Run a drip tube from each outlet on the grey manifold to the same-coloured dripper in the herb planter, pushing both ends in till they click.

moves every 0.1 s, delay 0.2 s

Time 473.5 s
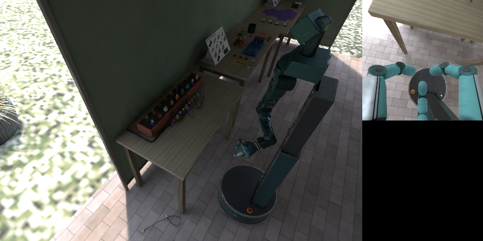C547 R590794453451582530572518567033t500475636i521512636m479512636e639748513

B507500534
B508500540
B509500546
R501500499 B510500552
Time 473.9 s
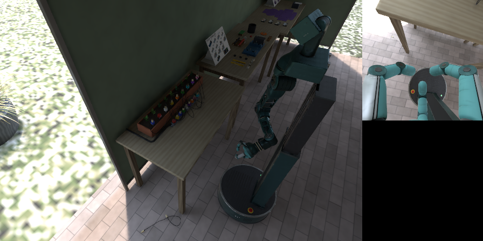C547 R590794450449582527567518572033t500475636i521512636m479512636e635748513

B511501557
B512501562
B513501567
B514501571
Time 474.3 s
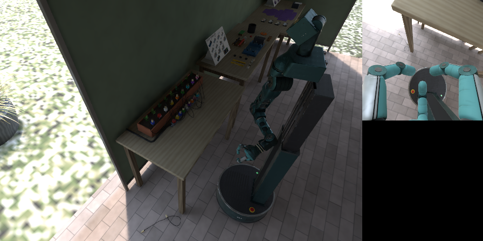C547 R591794442446582519555518581033t500475636i521512636m479512636e625748511

B514501575
B515501578
B516501582
B516501584
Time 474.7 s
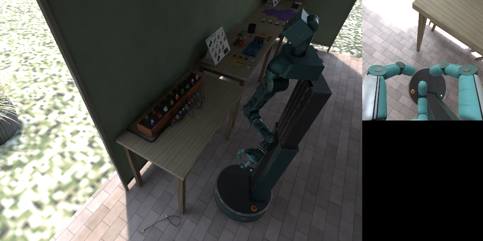C547 R593794433443582508538518591033t500475636i521512636m479512636e613748508

B516502586
B517502587
B517502588
B517502587
